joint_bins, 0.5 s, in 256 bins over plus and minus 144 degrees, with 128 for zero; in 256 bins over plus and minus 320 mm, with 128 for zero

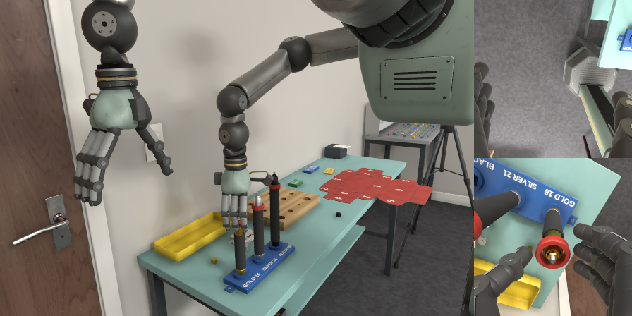R joints 85 -9 -114 80 -67 -1 62, 439 103 152, -1 -1 -100, -47 88 0, 45, tips 0 -32 145, 23 30 146, 0 30 147, -23 30 146. L joints 146 73 -144 121 -83 12 -138, 407 420 367, 0 0 -100, 0 -100 0, 126, tips 0 76 145, 23 -74 147, 0 -74 147, -23 -74 147. Torso joints 941. Base. Camera -41 688 524, 61 -75 -26, -78 -62 -4

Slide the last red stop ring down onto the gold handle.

128 128 128 128 128 128 128 42 128 133 128 128 123 128 128 123 128 128 123 128 128 128 128 128 128 128 128 255 128 128 128 128 128 128 128 128 128 128 128 128 128 128 128 128
